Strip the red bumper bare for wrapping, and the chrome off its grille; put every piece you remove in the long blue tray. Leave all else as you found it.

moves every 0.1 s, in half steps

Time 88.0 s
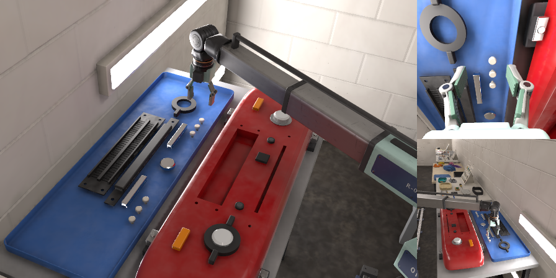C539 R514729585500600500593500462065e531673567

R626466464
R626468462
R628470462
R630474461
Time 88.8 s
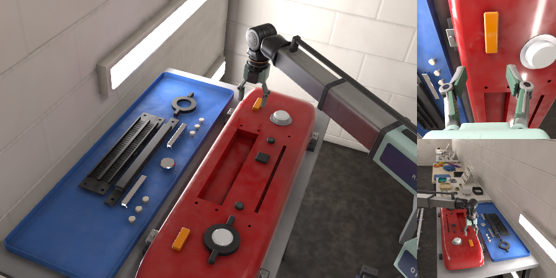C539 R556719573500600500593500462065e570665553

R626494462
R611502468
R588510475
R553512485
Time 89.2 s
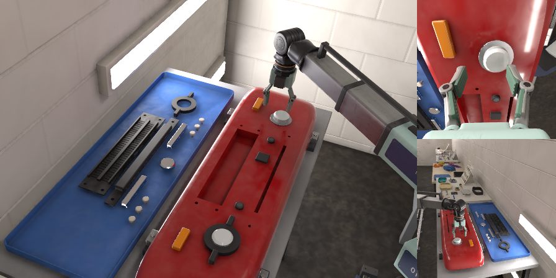C539 R575719567500600500593500462065e588665546

R525508493
hold
hold
hold
R500522500
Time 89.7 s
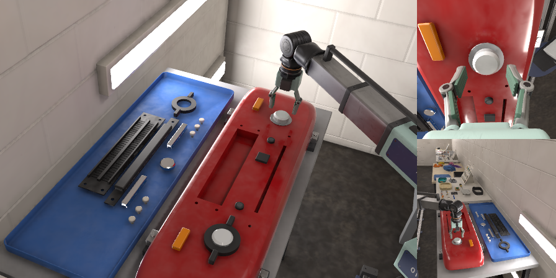C539 R578720566500600500593500462065e591666545

R500542500
R500550500
R500540500
R500522500
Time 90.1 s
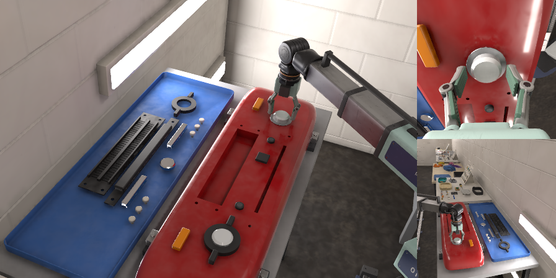C539 R578727566500600499593500462065e591671545

hold
R500504500
R500500500502500500471
hold
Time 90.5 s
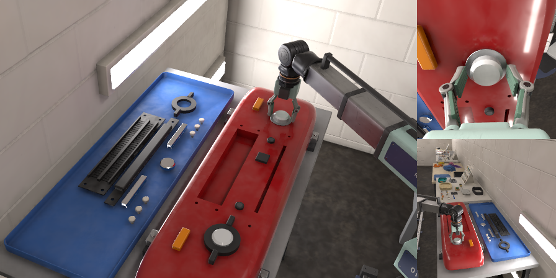C539 R578728566500600500593500462065e591672545

hold
hold
hold
hold
hold
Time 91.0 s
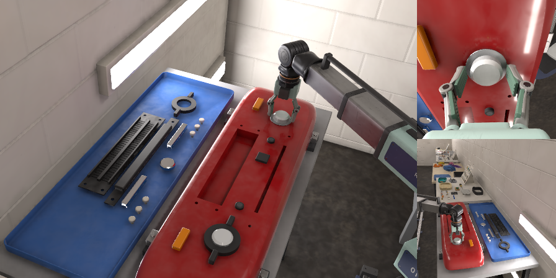C539 R578728566500600500593500462065e591672545

hold
hold
hold
hold
R500492500
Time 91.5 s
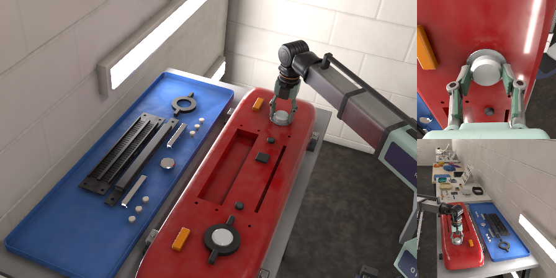C539 R578728566500600500593500462051e591672545

R500480500
R500456500
R500438500
R500446500
